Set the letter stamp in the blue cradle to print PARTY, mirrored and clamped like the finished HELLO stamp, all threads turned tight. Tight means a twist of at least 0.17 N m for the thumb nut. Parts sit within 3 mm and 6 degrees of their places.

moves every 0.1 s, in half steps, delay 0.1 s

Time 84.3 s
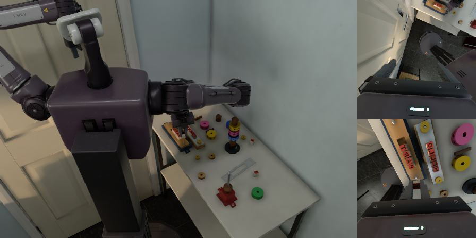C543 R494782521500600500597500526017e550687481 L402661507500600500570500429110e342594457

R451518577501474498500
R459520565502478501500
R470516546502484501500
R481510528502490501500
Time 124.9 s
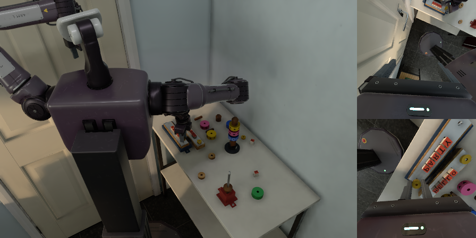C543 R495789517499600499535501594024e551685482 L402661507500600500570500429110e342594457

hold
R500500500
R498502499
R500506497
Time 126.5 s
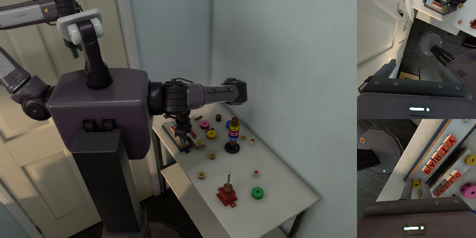C543 R495794518499600499535501594024e549686482 L402661507500600500570500429110e342594457

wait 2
R500498500501544498500
R500498500500590497500
R501498498501604498500
R501498498501604498500
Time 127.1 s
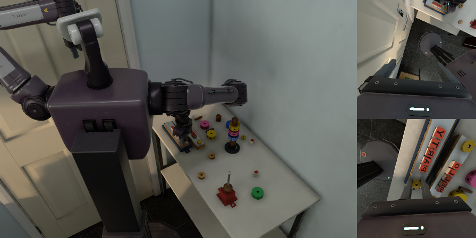C543 R495794518500600499564500577024e549688481 L402661507500600500570500429110e342594457

R501498498500604500500
R501498498500604500500
R501498498501606498500
R501498498501606498500
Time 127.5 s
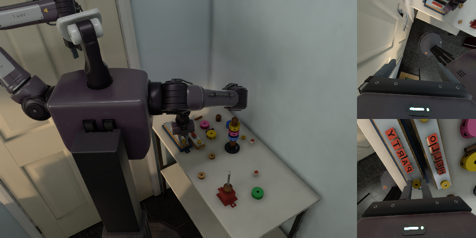C543 R495794518500600499600500508024e550691478 L401661507500600500570500429110e342594457

R501498498500606500500
R503498497500606500500
R503498497500604500500e497510495
R501498496498604499500
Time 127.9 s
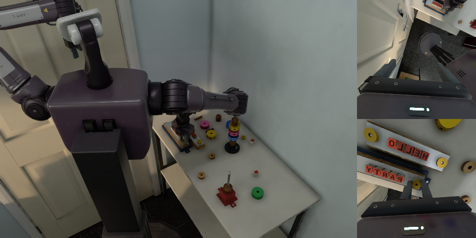C543 R496794518499600500575500434024e550694475 L401661507500600500570500429110e342594457

R501498496498606499500
R501498496500606500500
R501500496500604500500
R501500496500604500500
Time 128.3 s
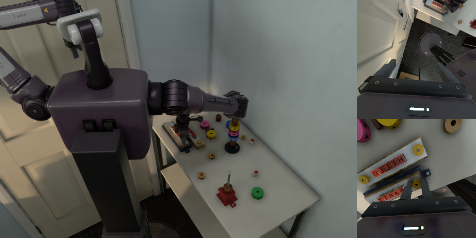C543 R496794518499600500494500400024e549698472 L401661507500600500570500429110e342594457

R501500496500606500500
R500500494498606499500
R500498494498606499500
R500498494500606500500e494510492
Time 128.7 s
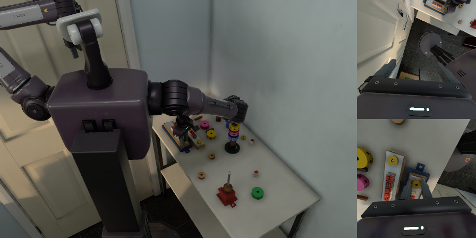C543 R496794518500600500431500428024e548700470 L401661507500600500570500429110e342594457

R498498496500604500500
R498498496500604500500
R498498496500606500500
R498498496500604500500
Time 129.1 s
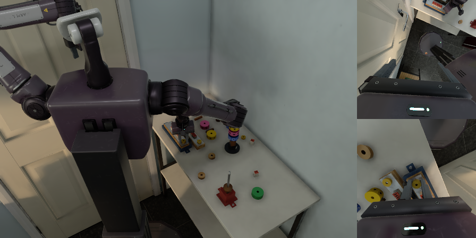C543 R495794518500600501400500500024e547703467 L401661507500600500570500429110e342594457

R498498496499604502500
R498500496499598502511
R498500496500562500500
hold
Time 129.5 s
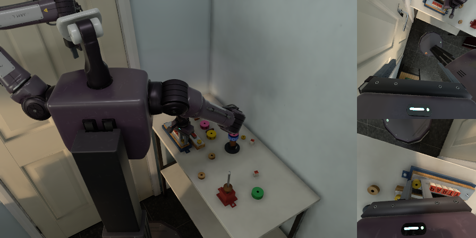C543 R495794518500600500429500570024e545707464 L401661507500600500570500429110e342594457

hold
hold
R498498499
hold
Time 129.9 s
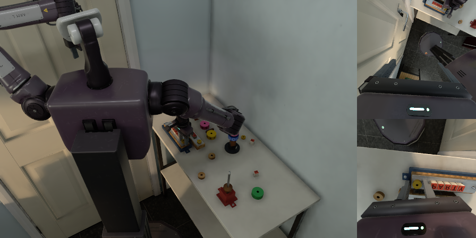C543 R495794517501600500436500577035e544708464 L402661507500600500570500429110e342594457

hold
R497498500500454500500
R499498502500408500500e510482519
R500498500500392500500
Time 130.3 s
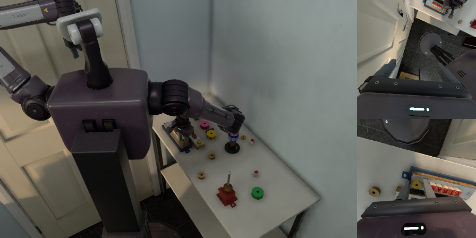C543 R495794517500600500419500559035e545707464 L402661507500600500570500429110e342594457

R501498498500392500500
R500498497500392500500
R498498499500392500500
R497498497500390500500
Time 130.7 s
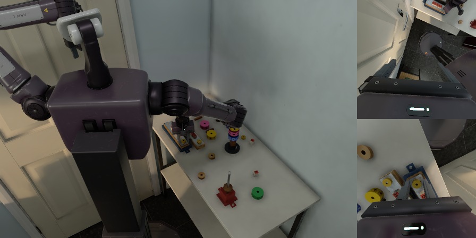C543 R496794518500600500402500480035e547703468 L402661507500600500570500429110e342594457

R498498499500390500500
R498498499500392500500
R500498497500392500500
R500498497500390500500
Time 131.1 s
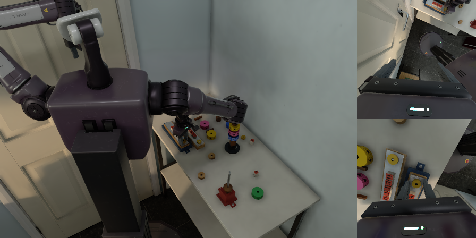C543 R495794518500600500449500414035e548700471 L402661507500600500570500429110e342594457

R500498497500390500500
R498500499500392500500e503482518
R498500499500392500500
R500498500500392500500
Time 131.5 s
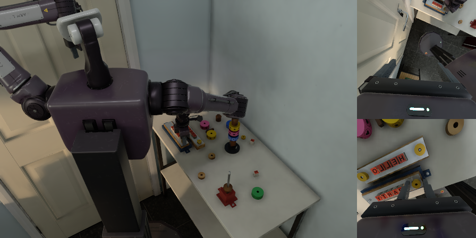C543 R495794518500600499529500404035e549696474 L402661507500600500570500429110e342594457

R500498497500392500500
R500498497500392500500
R500498497502390501500
R498498499502390501500
